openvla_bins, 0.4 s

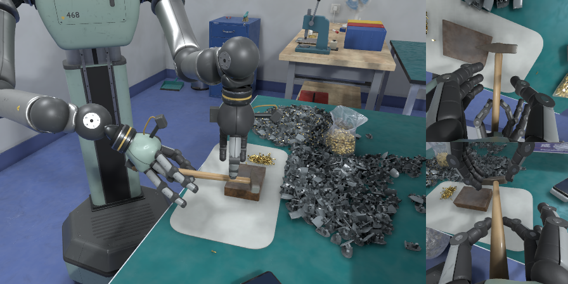R -55 71 728, 84 48 26, 0 48 -88, 13, tips 0 -16 145, 23 78 145, 0 15 146, -23 78 145. L 45 46 715, -2 88 48, -4 48 -88, 49, tips 0 34 145, 23 -32 147, 0 -33 147, -23 -33 147. Camera 501, 1 -88 -47

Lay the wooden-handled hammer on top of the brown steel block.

128 128 128 128 128 128 0 128 129 128 128 128 128 128 127 128 128 128 128 171 85 134 107 179 106 101 128 128 128 128 128 128 128 128 128 128 128 128
